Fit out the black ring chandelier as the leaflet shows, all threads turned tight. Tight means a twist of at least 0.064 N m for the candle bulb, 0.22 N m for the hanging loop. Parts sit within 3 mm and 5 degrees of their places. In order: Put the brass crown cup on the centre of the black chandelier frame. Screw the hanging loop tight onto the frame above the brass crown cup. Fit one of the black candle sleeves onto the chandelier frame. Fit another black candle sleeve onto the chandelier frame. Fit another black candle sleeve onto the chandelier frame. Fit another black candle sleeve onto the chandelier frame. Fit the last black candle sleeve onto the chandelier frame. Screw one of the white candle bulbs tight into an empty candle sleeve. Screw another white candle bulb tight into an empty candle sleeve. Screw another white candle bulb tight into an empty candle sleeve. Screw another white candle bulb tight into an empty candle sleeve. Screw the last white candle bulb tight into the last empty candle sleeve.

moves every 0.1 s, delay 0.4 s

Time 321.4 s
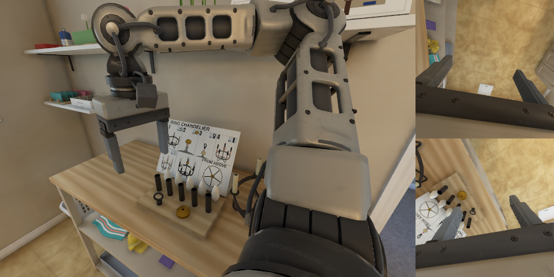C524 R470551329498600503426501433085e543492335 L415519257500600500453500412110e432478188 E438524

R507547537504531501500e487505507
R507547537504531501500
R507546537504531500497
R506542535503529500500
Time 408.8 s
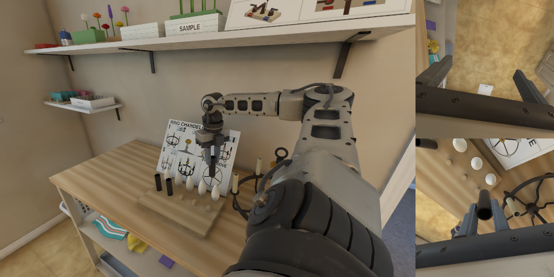C524 R511580382500600500585500553024e570516335 L415518257500600500453500412110e432478189 E438524

R508512499
R503510500
hold
hold
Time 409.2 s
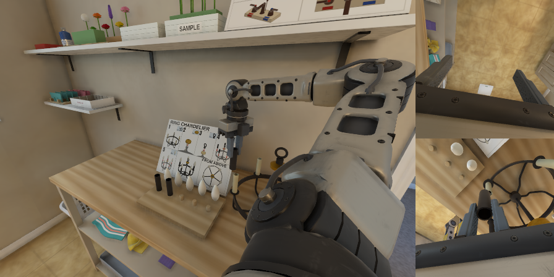C524 R526573379500600500585500553024e576510327 L415518257500600500453500412110e432478189 E438524

hold
R500501500
R500504499501500500500
R499505499
R499505499
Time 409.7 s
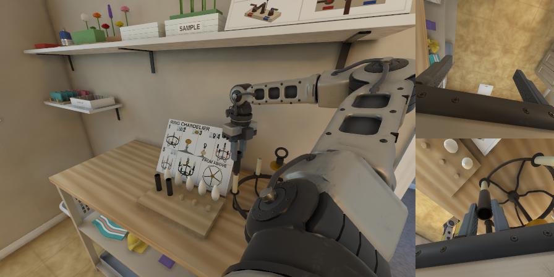C524 R528576379500600500585500553024e576511327 L415518257500600500453500412110e432478189 E438524

R500505499
R500505500501500500500
R500505500
R500506500
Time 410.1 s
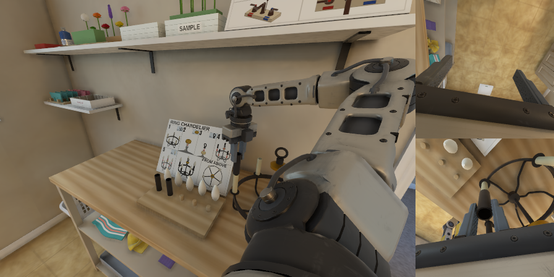C524 R527578379500600500585500553024e576511327 L415518257500600500453500412110e432478189 E438524

R500504500
hold
hold
R500510500
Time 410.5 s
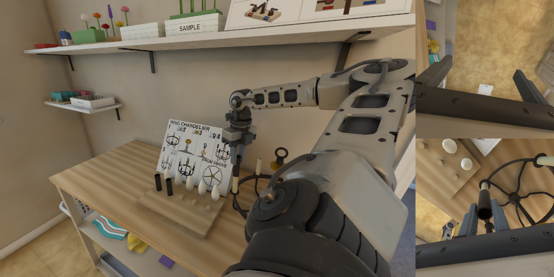C524 R527581379500600501585499553024e576511327 L415518257500600500453500412110e432478189 E438524

R501520500
R501525500
R500525500
R500525500
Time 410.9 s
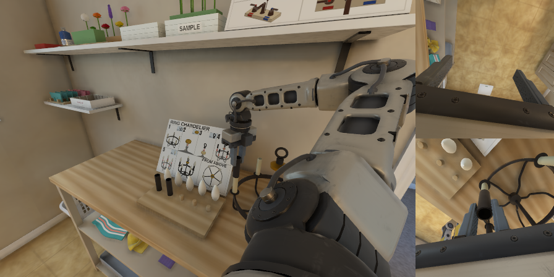C524 R527583379500600502585499553024e576511327 L415518257500600500453500412110e432478189 E438524

R500523500
R501517500
R501510500
R500505500
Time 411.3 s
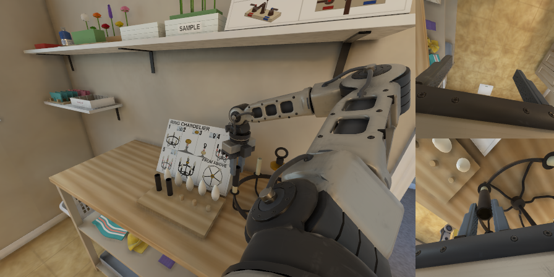C524 R528594379500600501585499553024e575513330 L415518257500600500453500412110e432478189 E438524

hold
hold
R500500500500500500516
hold
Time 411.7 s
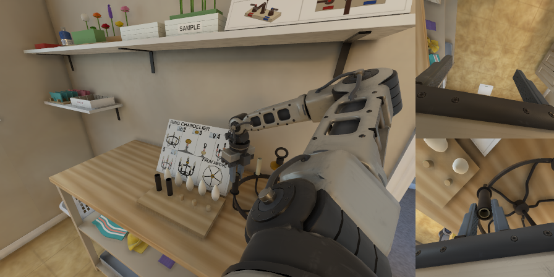C524 R528599379500600501585499553024e574515331 L415518257500600500453500412110e432478189 E438524

hold
hold
hold
R500500500
hold
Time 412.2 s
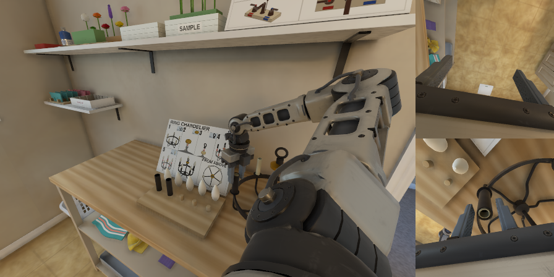C524 R528599379500600501585499553040e574515331 L415518257500600500453500412110e432478189 E438524

hold
R500489500500505500500
R500478500499510500500e504496494
R500469499499514500500e505495493
R499466498499515500500
R496473493499512500500
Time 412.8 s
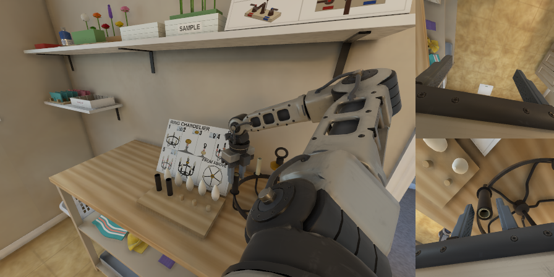C524 R528597379500600501586499551040e574514331 L415518257500600500453500412110e432478188 E438524

R493484486500508500500
R488492477
R485498471
R486500474
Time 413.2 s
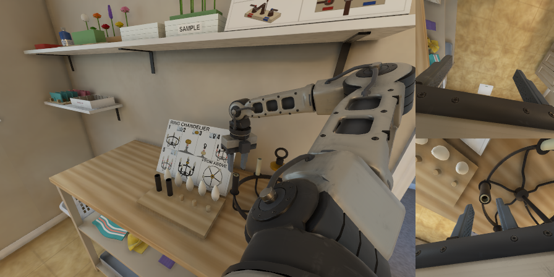C524 R527585377500600500595500532040e576511328 L415519257500600500453500412110e432478189 E438524

R490500482
R495500491
hold
hold
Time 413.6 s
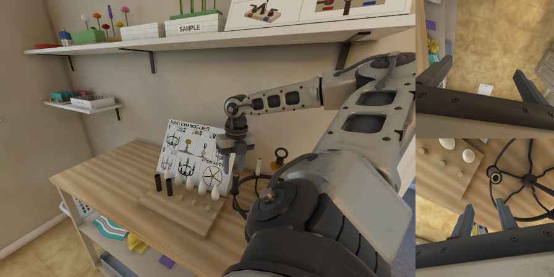C524 R521582366500600501596500529040e577508324 L415519257500600500453500412110e432478189 E438524

hold
B504500500
B517500500
B532500500
B544500500
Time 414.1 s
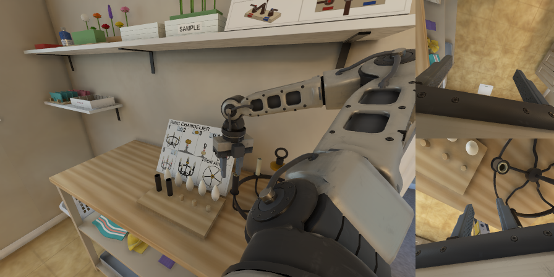C524 R520582364500600500596500529040e577508324 L415519257500600500453500412110e432478189 E438524

R497501501 B547500500
B541500500
B528500500
B512500500
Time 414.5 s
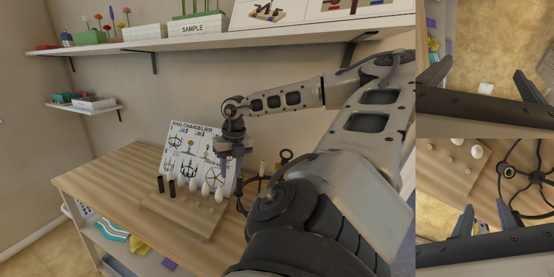C524 R520582364500600500596500530040e574508325 L415519257500600500453500412110e429478190 E438524

hold
hold
hold
hold
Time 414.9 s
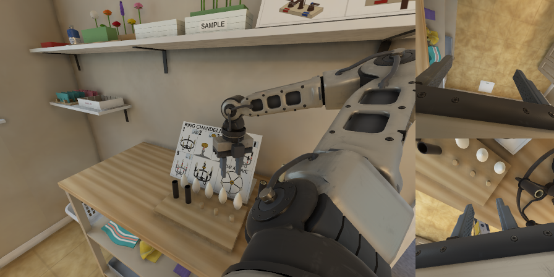C525 R520583364500600500596500529040e577508324 L415519257500600500453500412110e433478188 E438524

hold
hold
hold
hold
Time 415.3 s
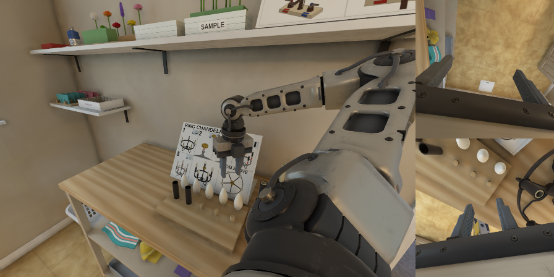C524 R520583364500600500596500530040e577508324 L415519257500600500453500412110e432478189 E438524

R490507505
R479514511
R468522518
R459527522
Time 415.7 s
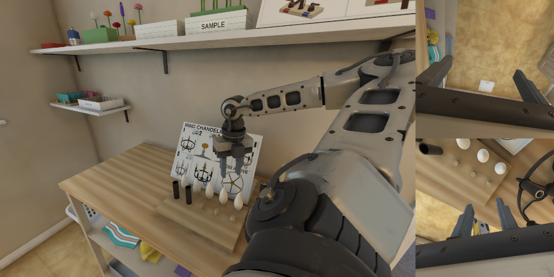C524 R520583364500600500596500530040e577508324 L415519257500600500453500412110e432478189 E438524

R454530524
R454531525
R456530523
R460527521
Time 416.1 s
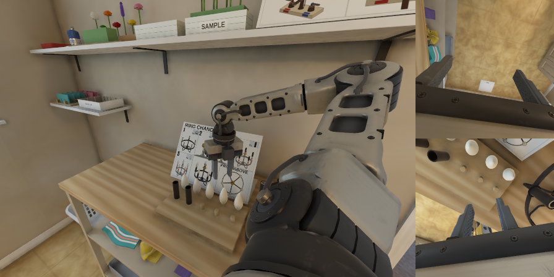C524 R509590370500600500596500530040e568518338 L415519257500600500453500412110e432478189 E438524

R469520516
R479512511e478523504
R490505506e489508502
hold
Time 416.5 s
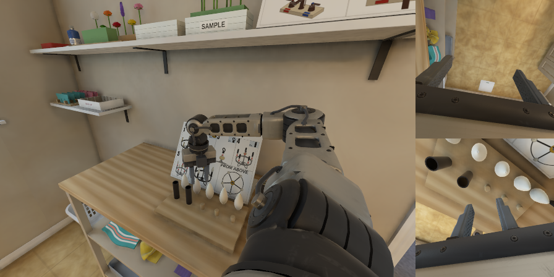C524 R489603380500600499596500529040e552547350 L415519257500600500453500412110e432478188 E438524

R500500500
hold
hold
hold
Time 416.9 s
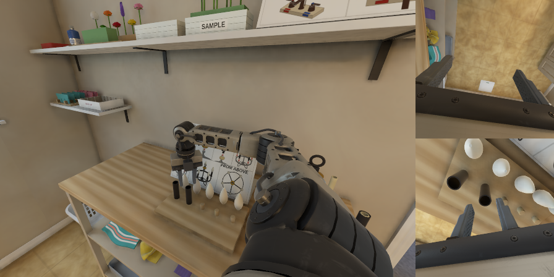C524 R482608384500600500596500529040e546553351 L415519257500600500453500412110e432478189 E438524

hold
R501500500
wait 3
R500508501
R500516501
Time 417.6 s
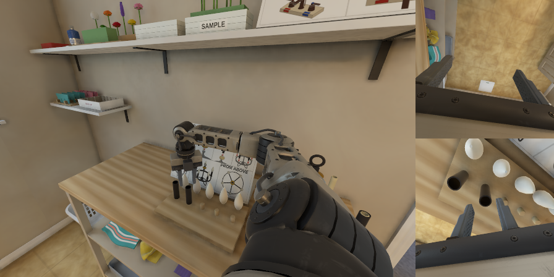C524 R482608384500600500596500529040e546553351 L415519257500600500453500412110e432478189 E438524

R500520500499500501500
R500520500
R500516500500500500500
R500510500
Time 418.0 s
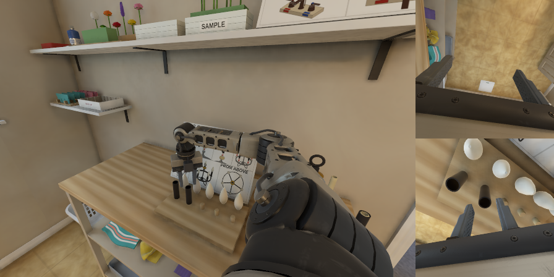C524 R482611384500600500596500530040e546554351 L415519257500600500453500412110e432478189 E438524

R500505500
hold
hold
R500500500500500500481
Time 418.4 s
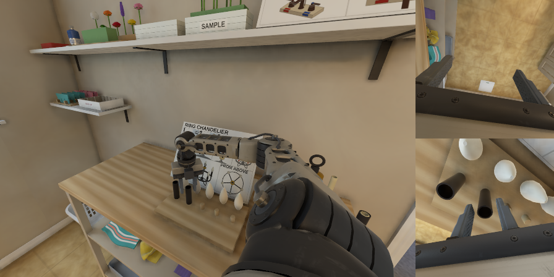C524 R482618384499600499596501530040e545556350 L415519257500600500453500412110e432478189 E438524

hold
hold
hold
hold
R500500500500500500497
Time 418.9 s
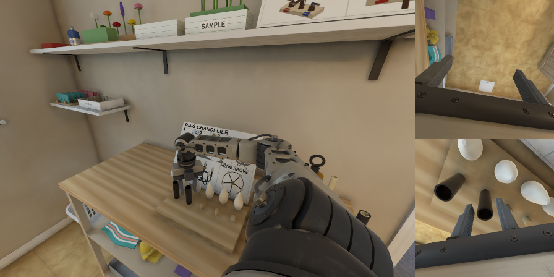C524 R482619384499600500596501530024e545556350 L415519257500600500453500412110e432478189 E438524

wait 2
R500488500
R501475500
R504462500500501500497
R509455499500502500497
R521457499500503500497
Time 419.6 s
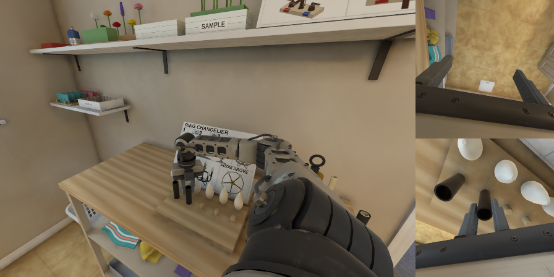C524 R482617384500600500596501530024e545555350 L415519257500600500453500412110e432478188 E438524

R534465498500505500497
R546476497500508500500
R554484495499509500497
R557487495499509500497e531444470
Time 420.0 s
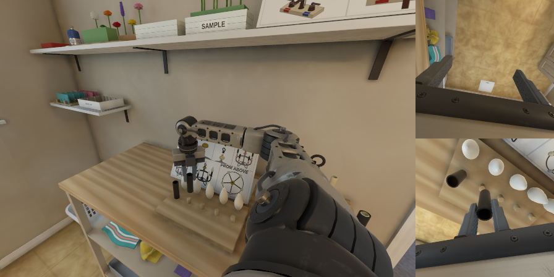C524 R487599384499600500596501527024e551547350 L415519257500600500453500412110e432478189 E438524

R559488496500510499497e527458468
R559489497500510499497e524467467
R559489496500509500497e522475467
R559488496500509500497e521481467
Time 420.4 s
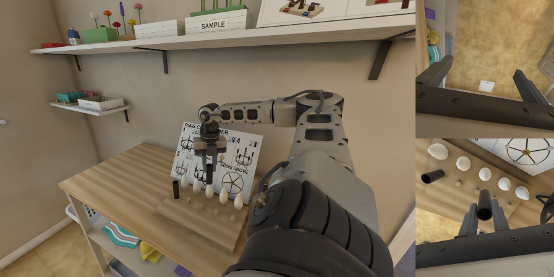C524 R509590382499600500599501514024e566521340 L415519257500600500453500412110e432478189 E438524

R559488496500510500500e518486469
R558489496500510499500e516490472
R558489496500509499500
R558489496499509500500
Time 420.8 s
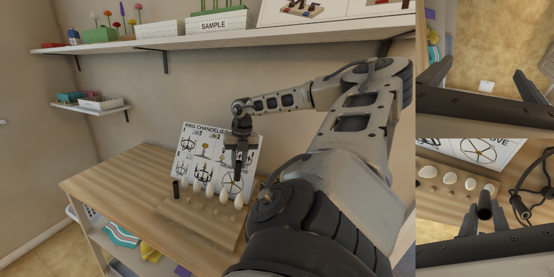C524 R536585381499600500600501499024e577509325 L415519257500600500453500412110e432478189 E438524

R558488496499510500500
R558488497500510499500
R559489497500509499500
R559489496500509499500e508507489
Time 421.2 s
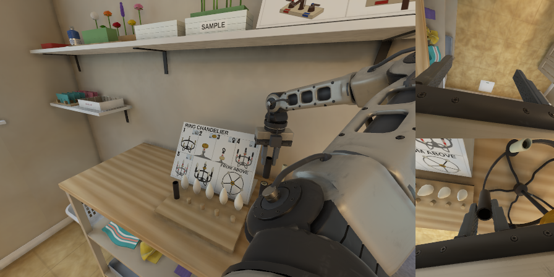C524 R562581379499600500599501484024e583505313 L415519257500600500453500412110e432478189 E438524

R558489496500510499500
R556489496500510500500
R552491497500509500500
R542496497500507499500
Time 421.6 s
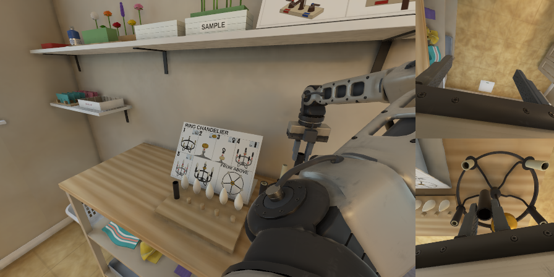C524 R588575377500600500595500470024e587506306 L415519257500600500453500412110e432478188 E438524

R531502498500505499500
R518510499500504499500
R508514500500503499500
R503510500
